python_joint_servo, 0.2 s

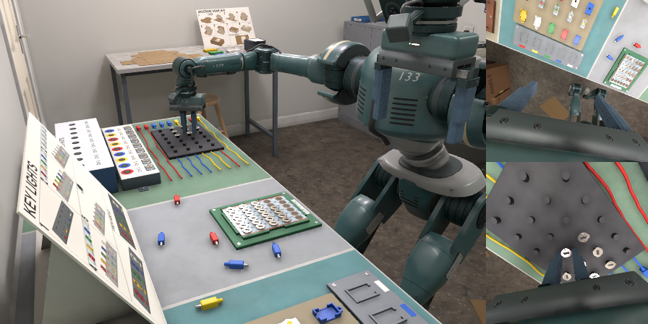R joints 85 84 -83 85 -91 93 -48, 399 -554 28, -1 -1 -100, 75 -66 0, 20. L joints 144 44 -122 76 -57 108 -154, 456 322 307, 0 0 -100, 0 -100 0, 110. Torso joints 252. Base. Camera 950 663 501, -48 -77 -41, -84 54 -3
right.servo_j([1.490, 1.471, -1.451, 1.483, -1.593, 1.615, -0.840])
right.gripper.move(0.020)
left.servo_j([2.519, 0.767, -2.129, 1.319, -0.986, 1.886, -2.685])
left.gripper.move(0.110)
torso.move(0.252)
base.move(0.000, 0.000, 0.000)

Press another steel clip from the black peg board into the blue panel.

right.servo_j([1.507, 1.468, -1.433, 1.499, -1.594, 1.651, -0.822])
right.gripper.move(0.000)
